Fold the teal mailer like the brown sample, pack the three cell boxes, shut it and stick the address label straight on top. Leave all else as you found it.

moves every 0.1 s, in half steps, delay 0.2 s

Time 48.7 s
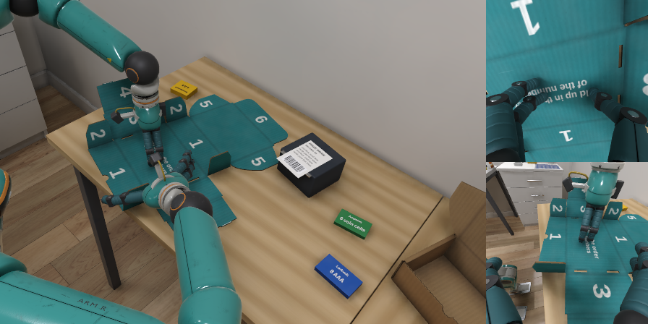C546 R458675401453546575582490557126t500402629i512597632m488595633e495625286 L454689441501600500470501595067t500541645i512451646m488463646e389607470

Rt500502502
Rt500503502i500497502m500497502
Rt500502501m500498501 L499504498
R498510504501500502500t500504502i500497501m500497501 L499506498
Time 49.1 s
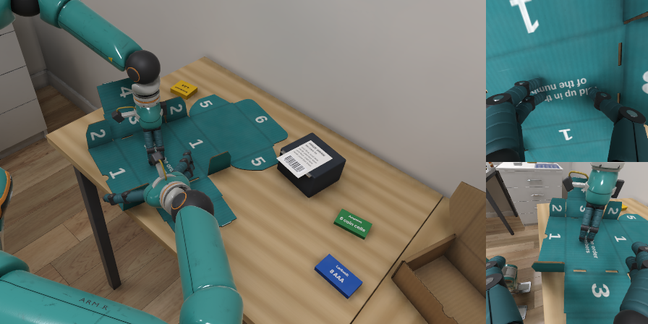C546 R458672401453548574581491557126t500404631i512595634m488593635e495623285 L455689441501600500470501595067t500541646i512454647m488460647e389607470

R494538512506500505500t500500501i500500499m500502498 L499512498
R490564520510500507500t500499500 L499518498500500503500
R493572523513500507500i500501499 L498522501t500501500m500498500
R501560524512500506500 L498526501i500499500
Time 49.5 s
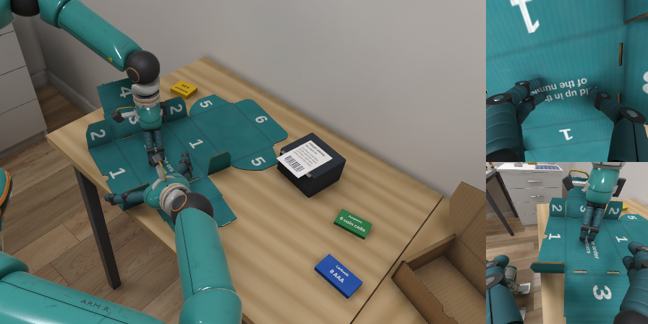C546 R458675402453546575582491557126t500407633i512592635m488590636e494627286 L455689441501600500470501595067t500542646i512455647m488460647e389607470

R513534523 L498528501501498502500m500497500
R524504522504502499500 Lt500501500
R525482516505500494500e506490508
R520474513507500490500e508482504 L497526502500500503500m500497501
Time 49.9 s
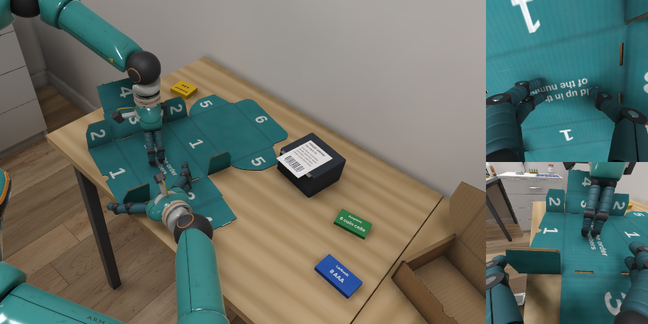C546 R457687407451538578582490557126t500406633i512593634m488592635e491643289 L455689441501600500469500595068t500543645i512455646m488460646e390608469

R520468513510500490500e506486501 L497526502t500501501
R524464514513500490500t500502501
R528462516515500493500t500503502
R532464518519498498500t500504503
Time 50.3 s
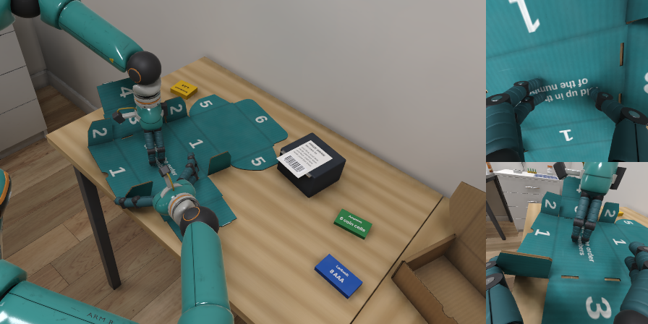C546 R461682409453536580581482556126t500404631i512593634m488592635e492642290 L455690441500600499469501595068t500543645i512455646m488460646e390608469

R538472524520496507500t500505504 Lm500497501
R544478527523494513500t500506505
R549486528525496516500t500507505
R552496528525496516500t500508506
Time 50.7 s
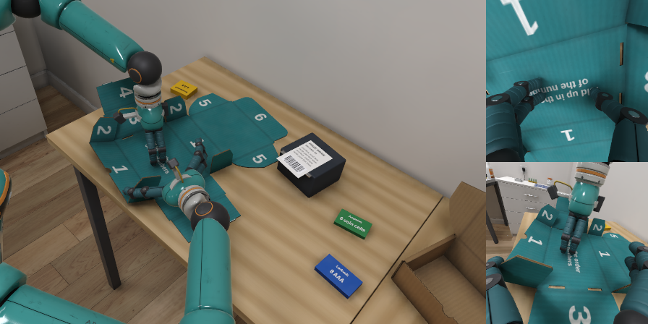C546 R466674413451526583580475554126t500402630i512593634m488592635e490647290 L456689441501600500468500595070t500544645i512454646m488459646e390608469

R551508527520498513500t500508506e468566547
R547516525516498508500t500508506e468558550
R541524524512500503500e474544548
R536524520507500500500t500504502e486524541
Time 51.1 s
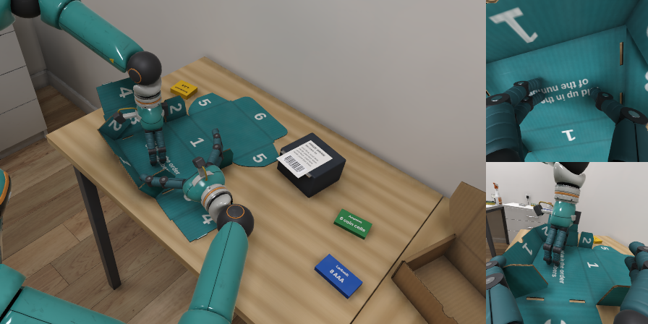C546 R475670418446506584581478554126t500405632i512593634m488592635e484660298 L456689441501600500469500595071t500544645i512454646m488458646e390608469

R528514514494500499500
R522502509484502502500t500499498
R518492507478502504500t500497498
R519488505478500507500t500497498
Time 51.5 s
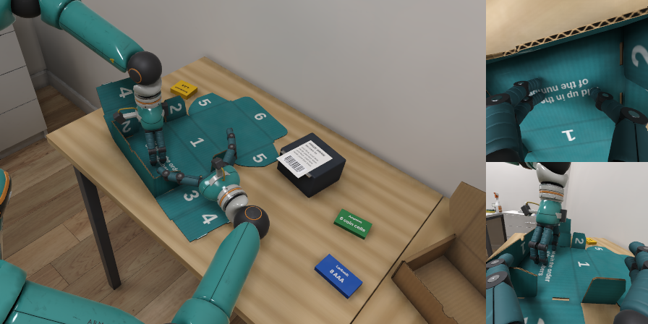C546 R482672422445502584582482554126t500411636i512593634m488592635e482664306 L456689441501600500469500595071t500544645i512454646m488458646e390608469

R519486505476500508500t500497498
R516488505479502509500
R511494504488502504500t500498499
R502502503496500501500
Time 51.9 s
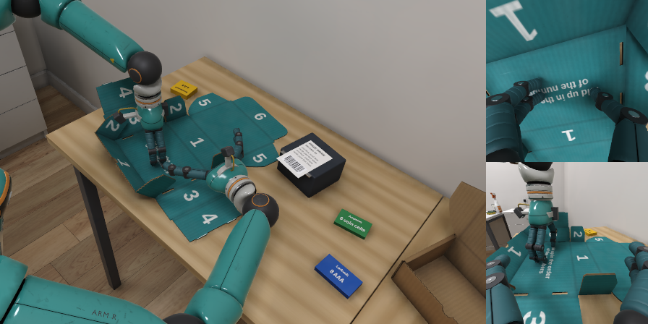C546 R485670423445514583583496556126t500408634i512593634m488592635e487656306 L456689441501600500469500595071t500544645i512454646m488458646e390608469

hold
R501500502
hold
hold
R503512508491498505500 L491526502500498503500
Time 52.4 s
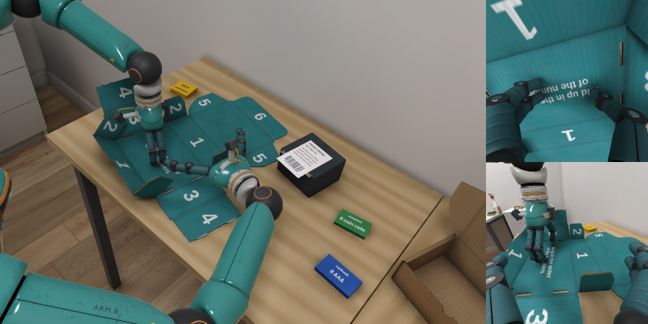C546 R487669423446517582583500555126t500406633i512593634m488592635e489653306 L456689441501600500469500595071t500544645i512454646m488458646e390608469

R507526515479494511500 L491526502500494503500
R509534521469492516500 L493526500500492503500
R508536524467492516500
R505532516470494513500 L494526502
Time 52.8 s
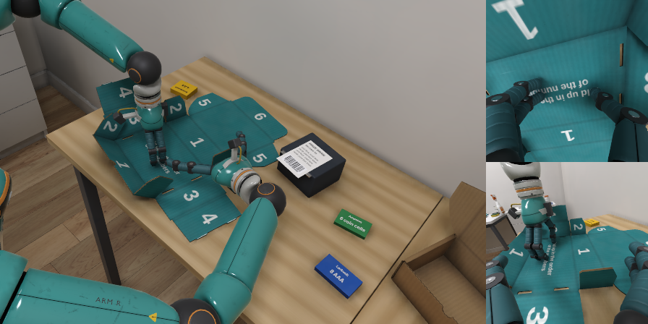C546 R487673425442523578581510557126t500406633i512593634m488592635e489652310 L455689441501600500467500594071t500544645i512454646m488457646e390608469

R497528510476494511500
R489514499485496507500e505486509
R480500490e508490481
R478486484500500497500
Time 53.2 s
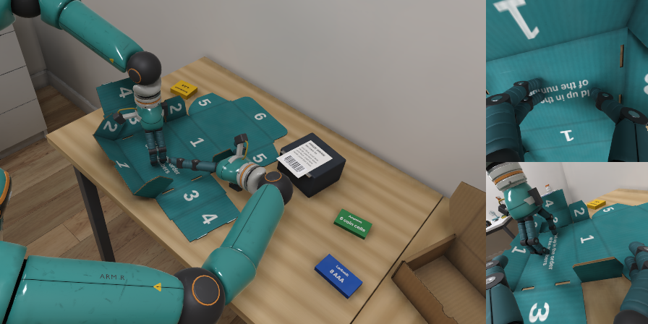C546 R487679427436532570577529557126t500406633i512593634m488592635e490648320 L455689441501600500466500594071t500544645i512454646m488457646e390608469

R472482484505500496500m500501500
R467478480510500497500
R462480476514502499500
R460484475521504501500m500495503
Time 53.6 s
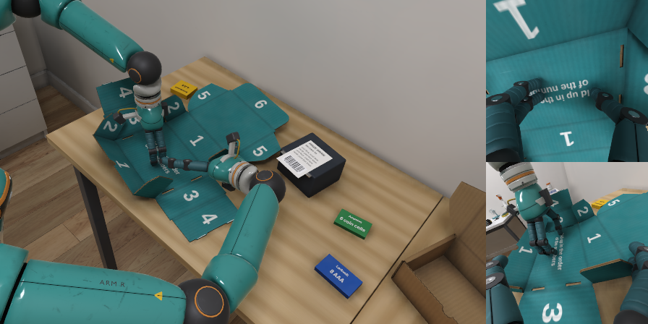C546 R482675424437532571578526557126t500406633i512593634m488596632e492646314 L455689441501600500466500594071t500544645i512454646m488457646e390608469

R458492472528506504500m500494503
R454500470532506503500m500493504
R452508467532504503500m500493504
R454518470528504504500
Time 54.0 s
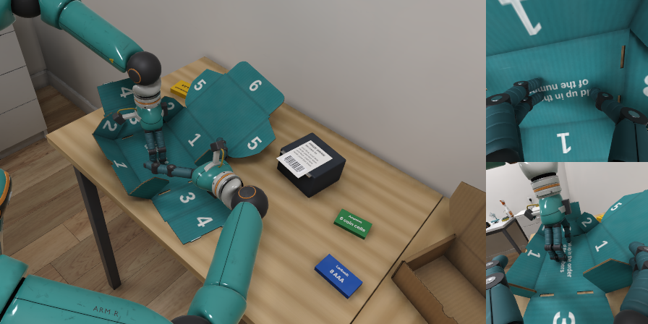C546 R474671418441517579580513558126t500406633i512593634m488596633e488654300 L455689441501600500466500594071t500544645i512454646m488456646e390608469

R460526475521502501500m500493504e452562467
R466532476516502501500e452554474
R469534479511500501500m500494503
R477512483505500504500
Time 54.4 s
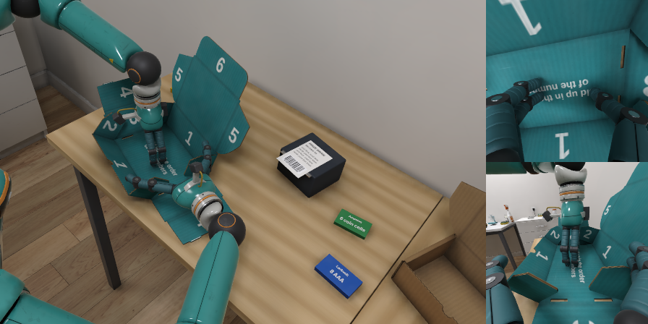C546 R466672413442504581582500558126t500406633i512593634m488594634e481664294 L455689441501600500466500594071t500544645i512454646m488456646e390608469

R489482489
R507470490493500500500
R522480483488500491500m500499501
R533500477482498483500m500501500
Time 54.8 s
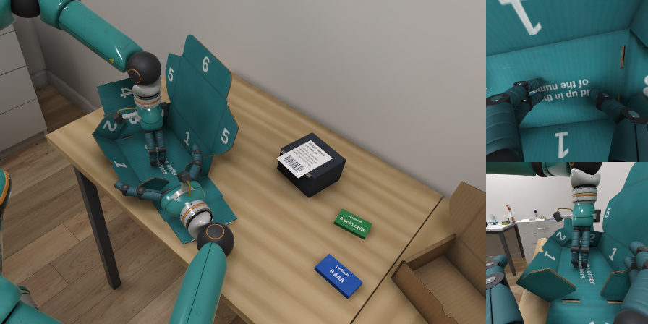C546 R462671409442501582582497558126t500406633i512593634m488590636e476668289 L455689441501600500466500594071t500544645i512454646m488456646e390608469

R540512474479498479500m500503499
R534512482485498484500m500503498
R517508492492498493500
hold
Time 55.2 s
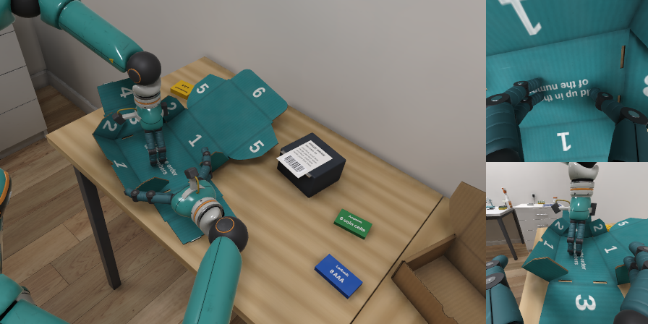C546 R469671404443519580581493559126t500406633i512593634m488591635e482658285 L455689441501600500466500594071t500544645i512454646m488456646e390608469

hold
R523528507488510504500t500499499i500502499m500502499
R547552512476520508500t500492493i500510494m500511494e511484504
R557562512472522509500m500510494e515482509
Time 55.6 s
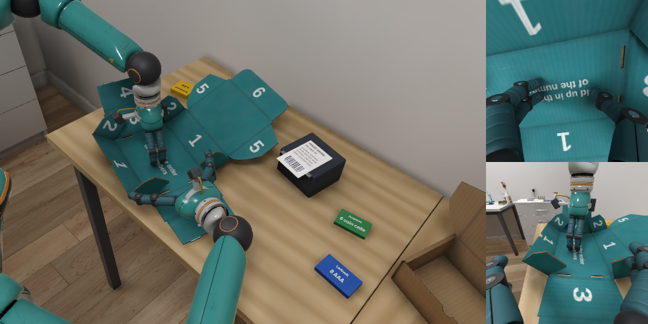C546 R470672403443521579580494559126t500406633i512593634m488592635e484655285 L455689441501600500466500594071t500544645i512454646m488456646e390608469

R559558515473520508500e513486517
R566540527484514505500e514496537
R573520542492508503500t500499499e514500557
R573510549
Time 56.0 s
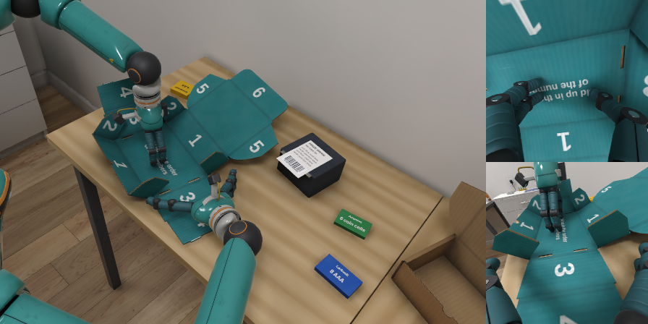C546 R483685406454534582588509546126t500399626i512602629m488601629e486653287 L455689441501600500466500594071t500544645i512454646m488456646e390608469

R569504550500498500500
R543506545502486499500
R512504541503476500500
R491504540503468500500
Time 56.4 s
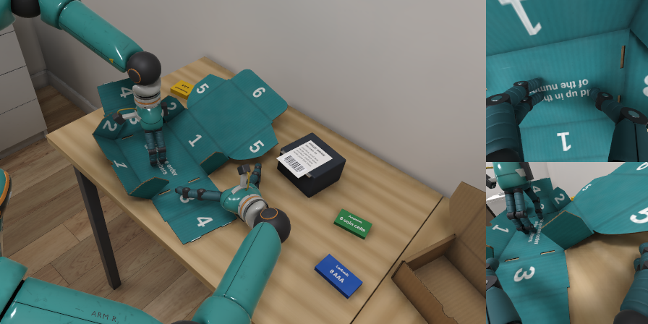C546 R497686416453535581588510547126t500398626i512602629m488601629e488653302 L455689441501600500466500594071t500544645i512454646m488456646e390608469

R480504536504466499500
R470506520504472499500
R462506504505482496500
R453508485504490492500
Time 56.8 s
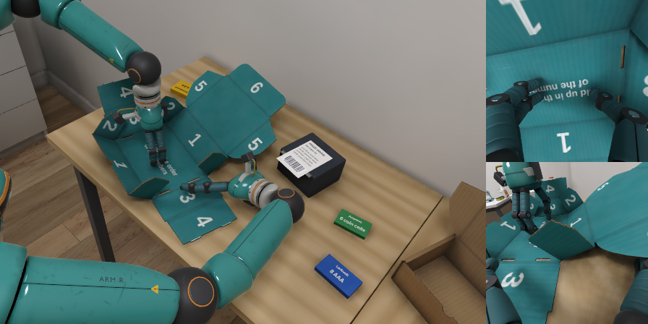C546 R493687423435532569575508566126t500398626i512602629m488601629e488652323 L455689441501600500466501594071t500544645i512454646m488456646e390608469

R446510473504498492500e502516428
R442510467504502492500
R442508467505502491500
R444508470507504487500
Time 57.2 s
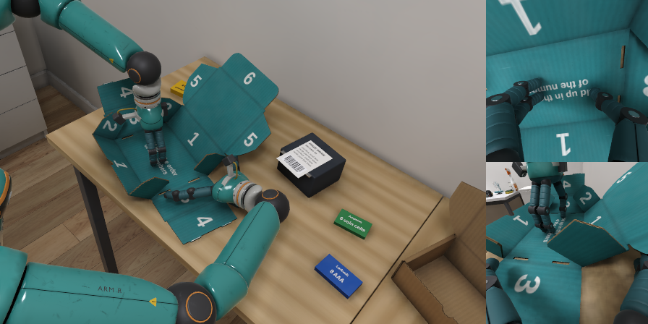C546 R483688419433533567571503570126t500398626i512602629m488601629e487655317 L455689441501600500466500594071t500544645i512454646m488456646e390608469

R446508476509506485500
R454508493507514490500
R465506510505522494500
R475504527502522499500i500498502
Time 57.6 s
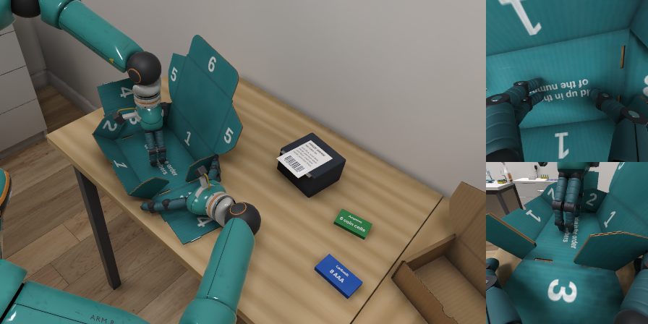C546 R471689413442535574576491564126t500398626i512604627m488601629e485658299 L455689441501600500466500594071t500544645i512454646m488456646e390608469

R483502533500514503500
R486502528500506503500i500496503
hold
Ri500494505
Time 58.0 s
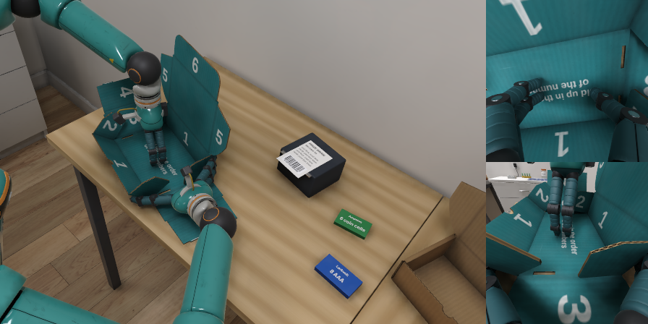C546 R469689417453534581584490553126t500398625i512606625m488601629e484659296 L455689441501600500466500594071t500545645i512455646m488457646e390608469

Ri500495504
R491502512i500496503m500495503
R496496511496494505500i500498502m500487508
R499490508493494510500m500487508
R500486507494496512500m500497502
